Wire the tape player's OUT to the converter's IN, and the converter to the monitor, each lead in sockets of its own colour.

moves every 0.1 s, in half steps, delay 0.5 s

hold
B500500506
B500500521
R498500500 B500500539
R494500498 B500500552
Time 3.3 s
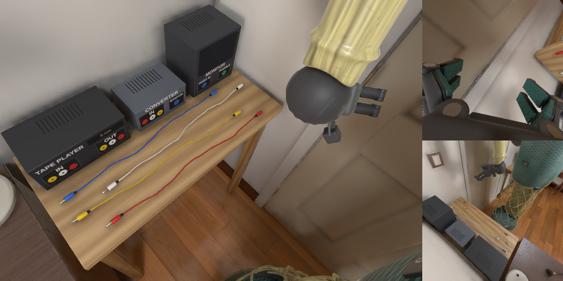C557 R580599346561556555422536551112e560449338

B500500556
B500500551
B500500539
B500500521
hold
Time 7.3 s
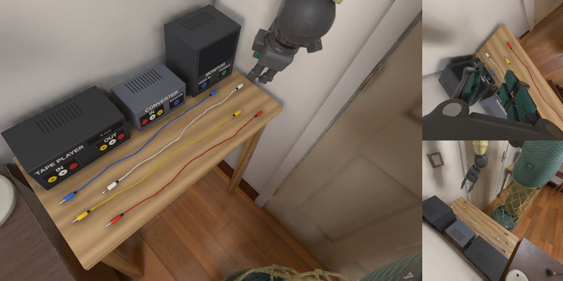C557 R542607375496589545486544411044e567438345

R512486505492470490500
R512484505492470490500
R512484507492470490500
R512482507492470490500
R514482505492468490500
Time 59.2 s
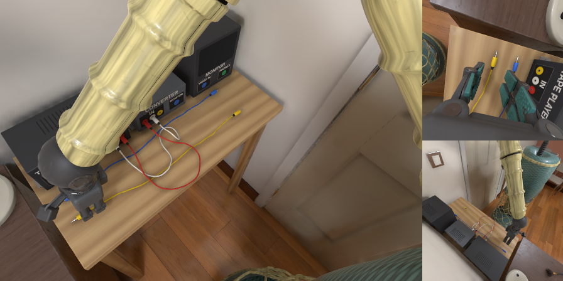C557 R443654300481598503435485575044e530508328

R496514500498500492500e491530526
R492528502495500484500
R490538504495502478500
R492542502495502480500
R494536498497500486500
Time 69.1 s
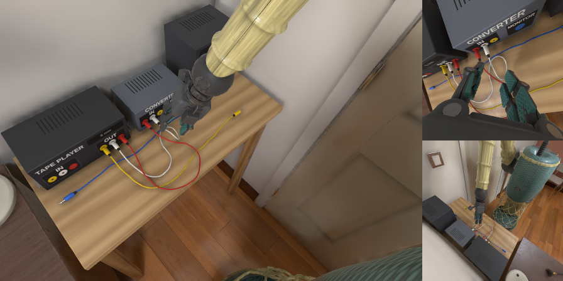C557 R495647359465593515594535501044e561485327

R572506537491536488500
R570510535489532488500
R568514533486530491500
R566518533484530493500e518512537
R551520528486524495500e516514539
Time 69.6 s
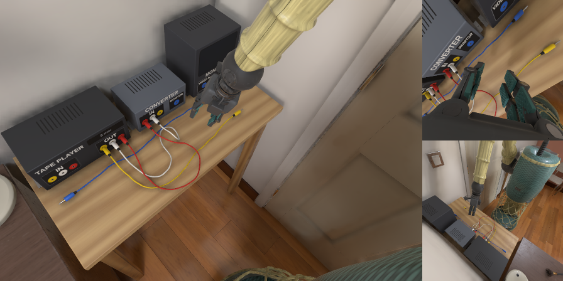C557 R515647369477595523590529468044e562482322

R533520518490518496500e509514532
R516514509e503512520
R506508504500502498500e496506508
R500504500
hold
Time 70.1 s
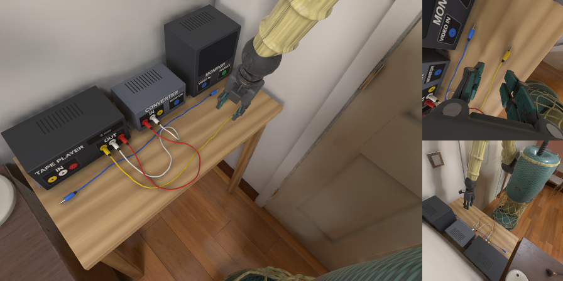C557 R532651377489598516580518443044e566484329

hold
hold
R500504500498504498481
R496512502494508496500
R492526504488512493500
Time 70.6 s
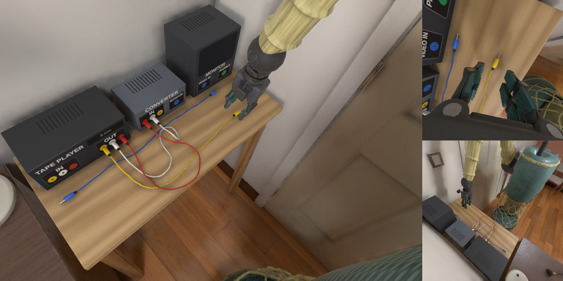C557 R535654379491599513577515438044e566486333

R490536506485516489500
R492538506485516489500
R492536502488512491500
R496530500
R500522500498502498500
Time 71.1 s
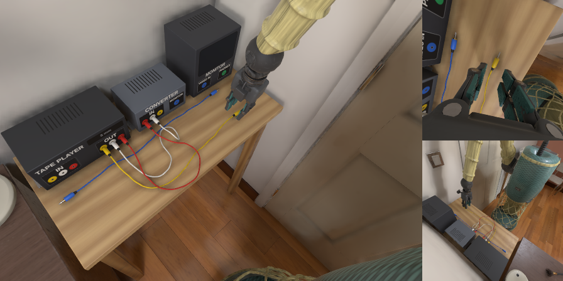C557 R535655380494599510575512434025e562488334

R500512500
R500506500
hold
hold
R500504498500500500475
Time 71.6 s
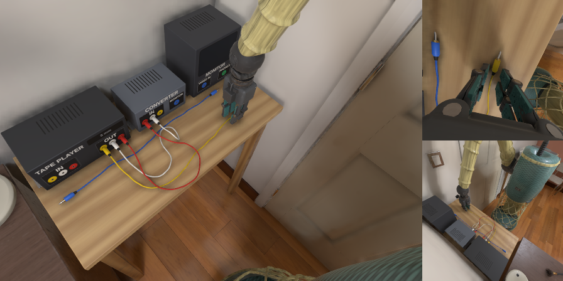C557 R533665381502600500568499427025e554497339

hold
hold
hold
hold
hold
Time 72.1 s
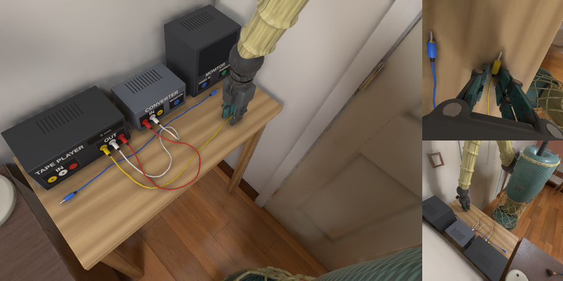C557 R533666381502600500568499426025e554497340

hold
hold
Re506502506
Re517502513
Re523500519
Re525500521
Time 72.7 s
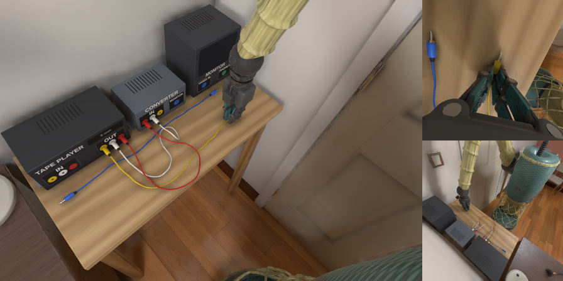C557 R533666381502600500567499426010e554497339

Re525502521
R500498500e523500515
R500490498e516494503
R498476498502498502500
R494460496506492506500
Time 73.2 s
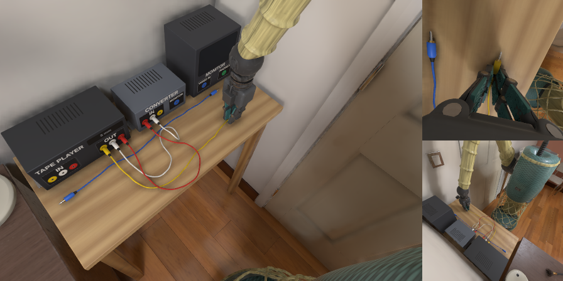C557 R533666381502600500568499426010e558497343

R488450493510486510500
R481448489515480513500
R477454487519476515500
R475462487521474515500
R473472487521474513500
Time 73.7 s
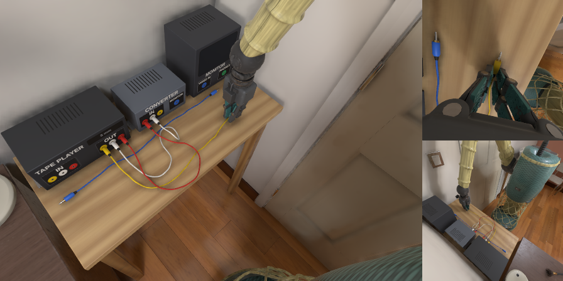C557 R532660380499600503570503429010e564493342

R473482487522472509500
R473492485522472505500
R471496485520472501500
R473498485516472495500
R473500483516470491500
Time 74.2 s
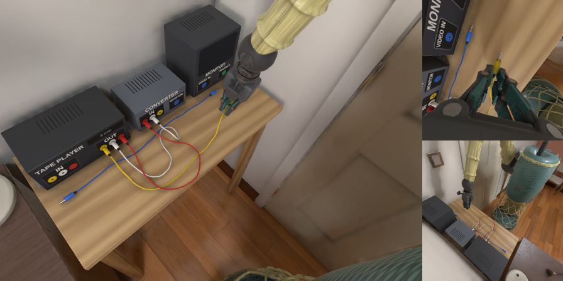C557 R526649377484597519583524450010e569484331

R471500483514470489500
R469498481511470487500
R471498483509470486500
R473500483509470486500
R471500483509470486500
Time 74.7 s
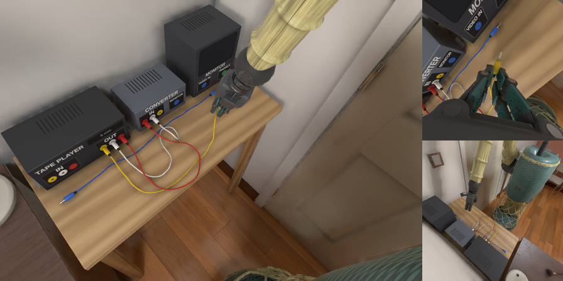C557 R518649373480593530594527479010e556483319

R471500483509470484500
R471500483509470484500
R471500483507470484500
R471500481503470484500
R473500481499472484500
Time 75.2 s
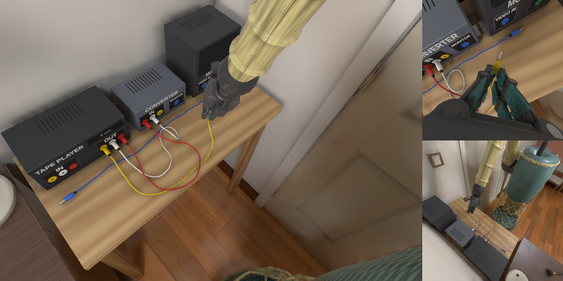C557 R511649369483593533599516506010e544485307

R475500483493472482500
R475504485489472482500e544496576
R475508485483472485500e555504598
R477514485481474487500e555514610
R475518483479474487500e556528620
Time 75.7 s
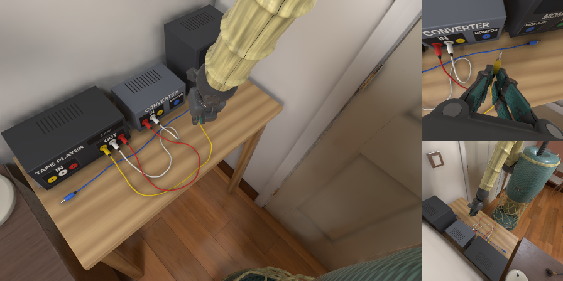C557 R503649364489594532593498537010e539487301

R477524485475474489500e550540622
R479526489476476491500e543548612
R482528495482482495500e528548589
R482526499488488497500
R484518505
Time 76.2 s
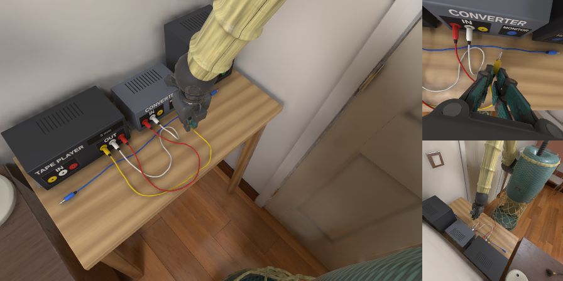C557 R497651360496598517581493558010e552489326

R490510506
R496504504
R498502502
hold
hold
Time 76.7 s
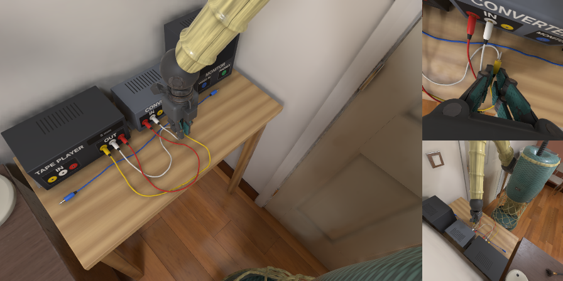C557 R492658359500600501572499570010e558500346

R500498498
hold
hold
R496500504
R490500508498498500500
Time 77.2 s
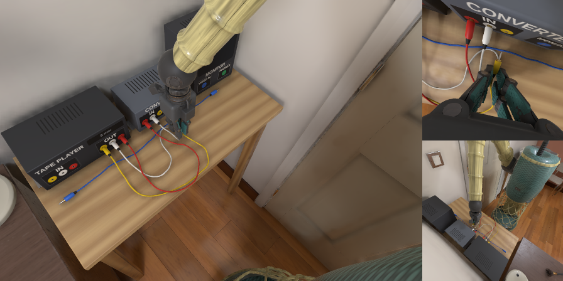C557 R491659360500600502572499570010e557501347

R483500515
R477498519
R477498519
R481500517
R485500515
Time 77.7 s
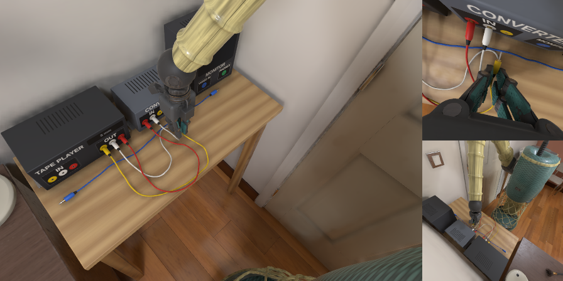C557 R490659361500600501571499570010e557502348

R487500513
R488498511
R487498513
R485498515
R485498515
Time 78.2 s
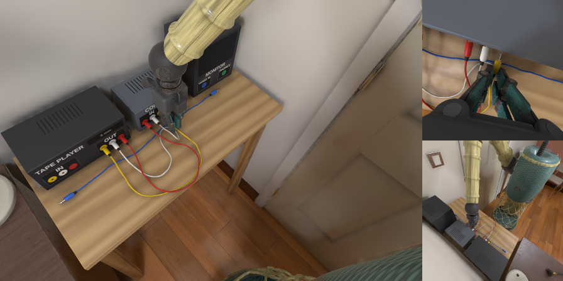C557 R485659366500600501571499570010e556505351

R485500513
R486500511e502506508
Re502506506
R486500511
hold
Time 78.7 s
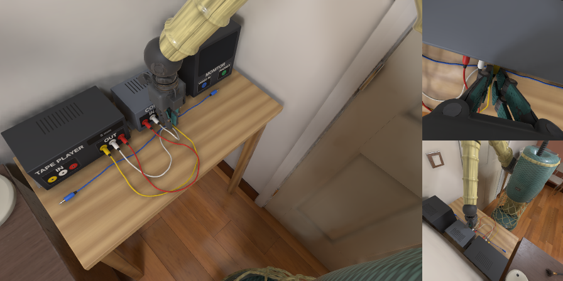C557 R483659368501600500571499570010e556507352

hold
R485500513
hold
hold
R483498515
hold
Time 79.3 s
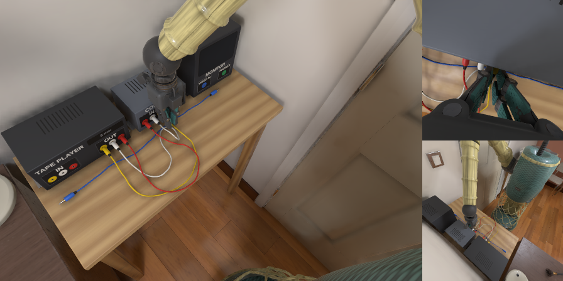C557 R483659368502600500571499570010e556508353

hold
hold
hold
hold
hold
hold
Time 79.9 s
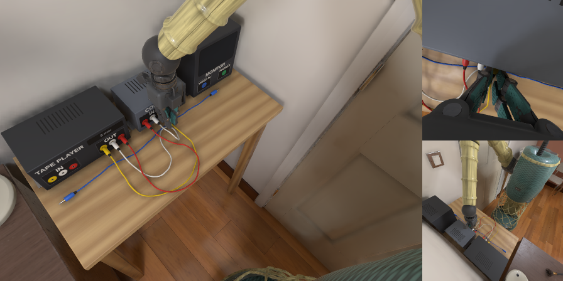C557 R483659368502600499571499570010e556509354

R490500506
R498500500504500504510
R498500498502500504506
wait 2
R502498498
R502490498
R504480498
R508468498500504506500
R514464497499510512500
